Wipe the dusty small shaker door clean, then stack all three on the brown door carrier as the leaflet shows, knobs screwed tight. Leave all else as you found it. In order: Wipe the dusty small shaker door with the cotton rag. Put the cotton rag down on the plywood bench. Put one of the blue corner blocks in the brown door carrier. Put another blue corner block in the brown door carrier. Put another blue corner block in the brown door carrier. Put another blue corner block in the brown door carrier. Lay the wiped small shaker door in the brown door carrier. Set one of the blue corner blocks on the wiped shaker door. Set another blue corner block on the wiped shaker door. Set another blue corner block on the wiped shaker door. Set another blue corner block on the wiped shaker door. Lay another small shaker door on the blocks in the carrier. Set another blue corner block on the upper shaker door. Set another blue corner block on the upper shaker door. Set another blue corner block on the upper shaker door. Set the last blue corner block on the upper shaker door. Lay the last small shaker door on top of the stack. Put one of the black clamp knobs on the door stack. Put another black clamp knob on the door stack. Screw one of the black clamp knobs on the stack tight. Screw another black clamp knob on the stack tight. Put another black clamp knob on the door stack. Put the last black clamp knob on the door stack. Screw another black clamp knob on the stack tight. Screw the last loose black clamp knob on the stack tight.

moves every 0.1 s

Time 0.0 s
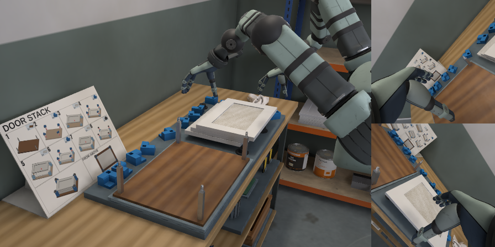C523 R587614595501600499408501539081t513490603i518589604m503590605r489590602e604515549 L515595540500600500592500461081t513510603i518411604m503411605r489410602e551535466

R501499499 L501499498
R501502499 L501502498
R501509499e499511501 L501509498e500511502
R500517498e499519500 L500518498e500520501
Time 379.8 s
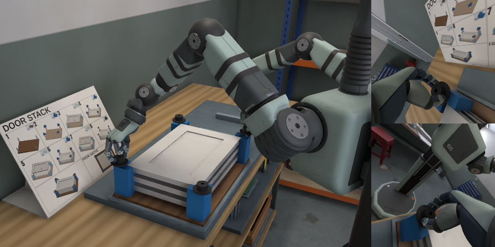C523 R559633556505599491521490403024t513521604i520557605m505559605r491537547e603560559 L455632498500600500574500567025t513480604i520443605m505442605r491464547e516540482

hold
Rt501514496i499493498m500493498r500500499
R502499499t500511498i499495499m500494499
R502499500t500510498
R502499500m500494498
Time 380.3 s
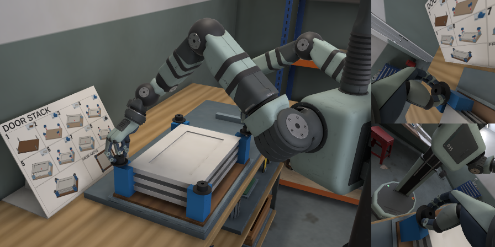C523 R560632556505599491521490403025t512521605i520557605m505559605r491537546e603560559 L455632498500600500574500567025t513480604i520443605m505442605r491464547e516540482

R503499500m500495498
Rt501510498i499496499
R502500499t501509498
R502501499m500496499
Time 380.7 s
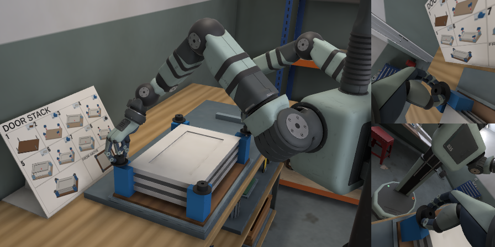C523 R560632556505599491520490403025t512520605i520557605m505559605r491537546e604559560 L455632498500600500574500567025t513480604i520443605m505442605r491464547e516540482

Ri500496499
R501501499
R501502499
hold
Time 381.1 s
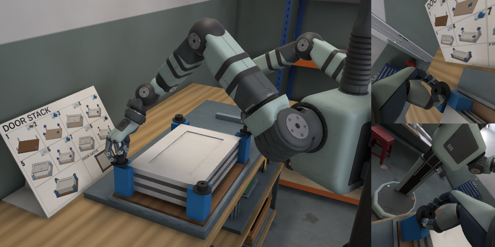C523 R560633556505599491520490403026t512520605i520557605m505559605r491537546e603560560 L455632498500600500574500567025t513480604i520443605m505442605r491464547e516540482

R502501499
R502501499
R502502499
R502502499
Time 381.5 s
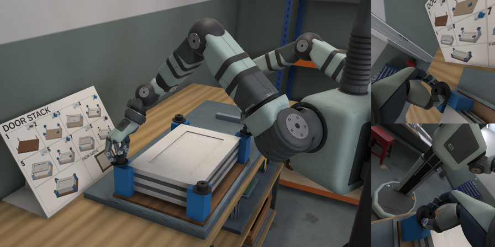C523 R560634556505599491520490403026t512520605i520557605m505559605r491537546e603560559 L455632498500600500574500567025t513480604i520443605m505442605r491464547e516540482

R502502499
R502502499
hold
R502501499
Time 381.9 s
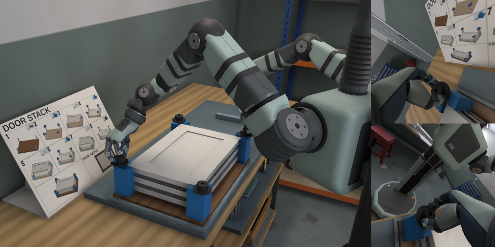C523 R560635556505599491520490403025t512520604i520557605m505559605r491537546e603561559 L455633498500600500574500567025t513480604i520443605m505442605r491464547e516540482

Rt502510498m500495498
Rt502511498i499495499m500494498
Rt503513497i499494499m500493498
Rt502511497i499495499m500494498
Rt501504499i500498499m500498499
Rt500499500i500501500m500501500 Li499506498m500505499
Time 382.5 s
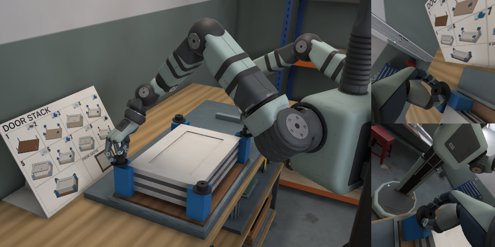C523 R560635556505599491520490403026t512520604i520558605m505560605r491537546e602561559 L455633498500600500574500567025t513480604i520443605m505442605r491464547e516540482

R502500499501500501500
R502500498503500502500t500499500i500501500m500501500
R501500497504500503500t500499500i500501500m500501500
R500500498504500503500t500497500i500503500m500503500
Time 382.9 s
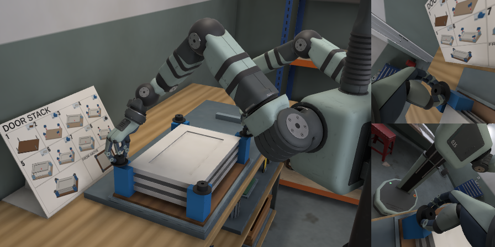C523 R560635556503600495520494402029t512518604i520559605m505561605r491537546e601557556 L455632498500600500574500567025t513480604i520443605m505441605r491464547e516540482

R500500498504499502500t500495500i500505500m500504500r500499502 Lt501487497m500507498
R501500498504500502500m500502500r501498505
Rt500498500m500501500r501498506
R502499499501500501500r501498506
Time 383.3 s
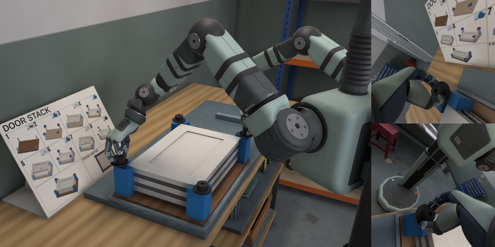C523 R559635556500600499521500402037t512514604i520564605m505564605r492534551e598554552 L455632498500600500574500567025t513480604i520443605m506441605r491464547e516540482

Rt501500500r500499504
Rt501504500i500497500m500497500r500500503
Rt501505500i500495500m500495500
Rt500505500m500495500
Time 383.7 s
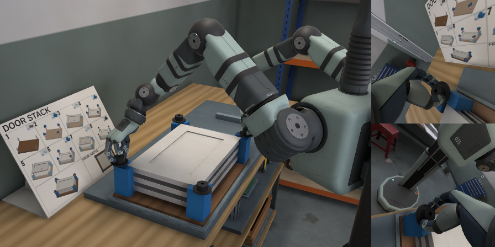C523 R559635556500600500521500402030t513518605i520560605m505561605r492534555e598554551 L455632498500600500574500567025t513480604i520443605m506441605r491464547e516540482

Rt500505500i500496500m500495500
Rt500504499i499499499m500499499
Rt501512497i499496499m500496498r500500498
Rt501520494i499492498m499492497
Rt502521494i499491498m499491497r500500497
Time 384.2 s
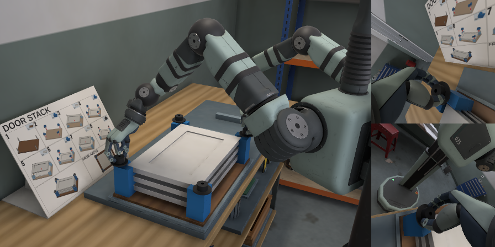C523 R559635556500600500521500402026t513520604i520558605m505559605r492534554e598554551 L455633498500600500574500567025t513480604i520443605m506441605r491464547e516540482

Rt501521494i499490498m500489497
Rr500500498
Rt501520494m500490497r500500498
Rt501518495i499493498m499492497r500500498
Rt500515496i499494499m499494498r500500498
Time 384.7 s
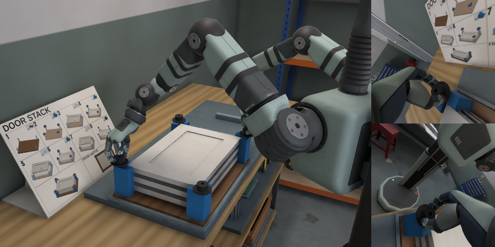C523 R559635556500600500521500402025t513520604i520557605m505558605r492534551e598554551 L455632498500600500574500567025t513480604i520443605m506441605r491464547e516540482

R501500499t500512497i499496499m500495498r500500498 L501500499t501489497m500506498
R501501499t500510497r500500498 L501502499t501490498i499505499
R501501499500506500500t500510498m500495499r500501498 L501503499500509500500m500505499
R501501499500519500500 L501502499500529500500i500504499
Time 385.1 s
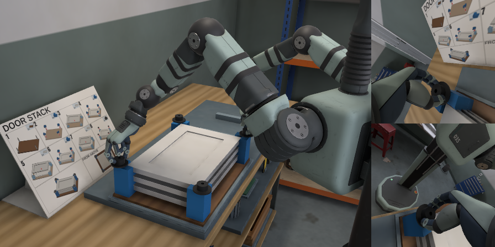C523 R559635556500600499518500402025t513520604i520557605m505558605r492534548e598553551 L455634498500600500578500563025t513480604i519443605m506441605r491464547e516540482

R501501499500530501500t500514497i500494499m500493498 L501500499501544500500t501490498
R501501499500534501500t501515496r499501499 L501499499501550500500
R501501499500534500500 L501500500500551499500
R501501500500534500500t502514497i499496499 L501500500500551499500t499491498m499504499
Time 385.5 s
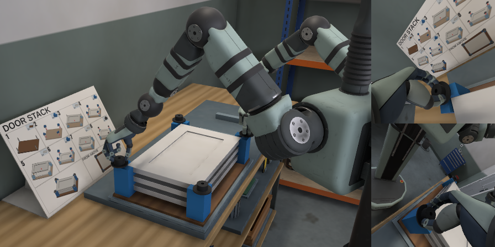C523 R559636555500600500466500406025t511520604i520557605m506558605r491536547e602545549 L455634498501600500599499488025t514480605i520444605m506442605r491464547e514532467

R501501500500534501500 L501499500501551500500i499503499
R501500500500534501500t502512497m499494498 L500499500501550500500m500503499
R501500500500534500500 L500499500501551500500
R501501501500533500500 L500499500501550500500t499489498
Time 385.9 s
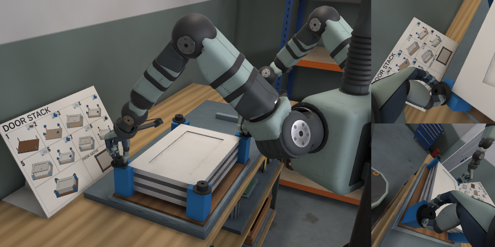C523 R559635555500600500425500434025t512520604i520557605m505559605r491536547e606538545 L455634498501600500565500424025t514481605i519444605m505442605r491464547e507533448

R501500501500534501500t503511498 L499499500501551500500t498488497i500504499m500504498
R501500501500534501500 L499499501500552500500
R501500501500534500500t502512497i499495499m500493498 L499499501500551500500m500503499
R501500501500534500500e504487485 L499499501500551500500t497487497m500503499
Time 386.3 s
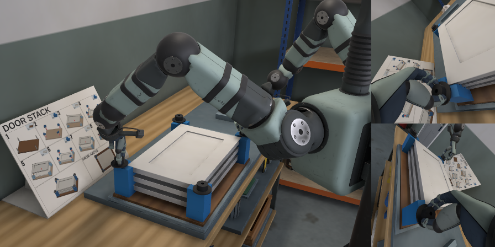C523 R559636555500600500402500478025t513521604i520558605m505559605r491536547e608531538 L455634498501600500496500400025t515481605i520444605m506443605r491464547e499542443

R501500501500527501500t501507499i499497499m500496499 L499498501501542500500t498493499i500502500m500502500
R501499500500513501500t500501500i500499500m500499500 L499499501500522500500t499499500i499500500m500501500
R501499500500494500500t500499500i501500500m500501500 L499499502500497500500t499501500i499500500m500499500
R501500500500471499500i500501500 L500499502499471500500i500499500
